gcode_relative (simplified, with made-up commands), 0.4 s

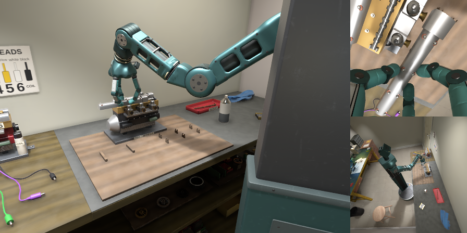R 134 558 196, 1 0 -100, -61 -79 -1, 29, tips 0 -24 153, 19 11 151, -19 11 152. Base. Camera -552 167 443, 89 25 -37, 28 -96 2

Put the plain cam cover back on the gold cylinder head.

G91 G1 X82.8 Y-2.9 Z0.6 A0.4 B-0.2 C0.0 S13.7
